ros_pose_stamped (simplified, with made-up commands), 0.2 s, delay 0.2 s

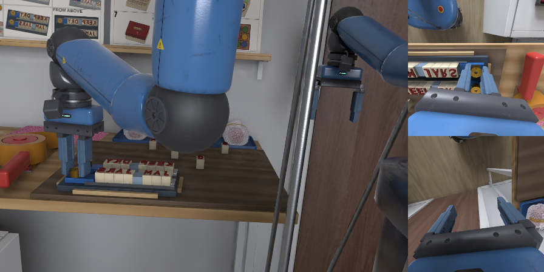R 571 -93 137, 0 0 -100, 0 100 0, 94. L 307 460 47, 0 0 -100, 13 99 0, 25. Base. Camera -300 190 288, 97 4 -25, 6 -100 6
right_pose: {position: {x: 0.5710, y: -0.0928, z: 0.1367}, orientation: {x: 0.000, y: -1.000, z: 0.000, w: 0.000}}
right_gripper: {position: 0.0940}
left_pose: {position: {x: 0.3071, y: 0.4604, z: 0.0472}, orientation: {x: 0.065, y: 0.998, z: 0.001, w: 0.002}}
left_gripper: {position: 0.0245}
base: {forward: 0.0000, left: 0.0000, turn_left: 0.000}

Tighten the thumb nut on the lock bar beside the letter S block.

right_pose: {position: {x: 0.5712, y: -0.0927, z: 0.1366}, orientation: {x: 0.000, y: -1.000, z: 0.000, w: 0.000}}
left_pose: {position: {x: 0.3073, y: 0.4604, z: 0.0469}, orientation: {x: 0.505, y: 0.863, z: 0.001, w: 0.002}}
left_gripper: {position: 0.0125}
base: {forward: 0.0001, left: 0.0000, turn_left: 0.000}
